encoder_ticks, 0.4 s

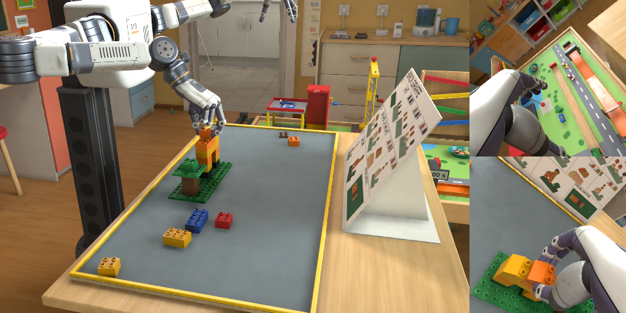R joints 105 86 -108 128 -120 62 -127, 469 -350 130, 0 0 -100, 100 -4 0, 25, tips 16 25 124, 24 66 125, 7 66 125, -10 43 56, -22 42 51. L joints 101 62 -68 107 78 -92 42, 538 302 338, 0 0 -100, -100 0 0, 96, tips 15 12 123, 21 -106 124, 4 -106 125, -13 -107 122, -28 -104 102. Torso joints 615. Camera 807 -1339 517, -24 88 -40, 97 25 -1
3248,3023,815,3508,687,2751,599,25,16,25,124,24,66,125,7,66,125,-10,43,56,-22,42,51,3194,2757,1278,3269,2939,998,2531,96,15,12,123,21,-106,124,4,-106,125,-13,-107,122,-28,-104,102,615

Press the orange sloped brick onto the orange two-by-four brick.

3228,3022,802,3504,664,2729,608,10,20,59,111,22,50,120,5,50,118,-10,43,56,-21,42,51,3194,2751,1276,3264,2937,997,2531,96,15,12,123,21,-106,124,4,-106,125,-13,-107,122,-28,-104,102,615
